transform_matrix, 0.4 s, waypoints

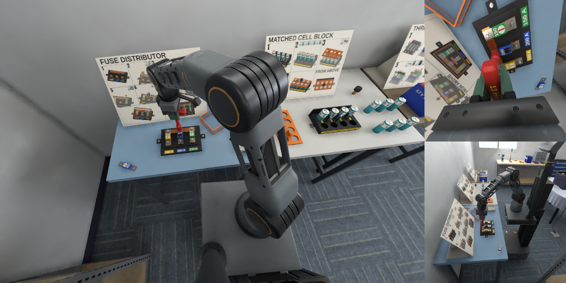R 436 284 142, -1 0 -100, -99 12 1, 20. Base. Head -4 60. Camera 6 162 649, 50 -3 -87, -7 -100 0
matrix: -0.122 -0.992 -0.008 0.436 -0.993 0.122 -0.004 0.284 0.005 0.007 -1.000 0.142; gripper: 0.020
base: 0.000 0.000 0.000
head: -0.068 1.048

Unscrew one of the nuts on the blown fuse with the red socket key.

matrix: -0.120 -0.993 -0.005 0.436 -0.993 0.120 -0.004 0.284 0.005 0.005 -1.000 0.135; gripper: 0.001
head: -0.066 1.047
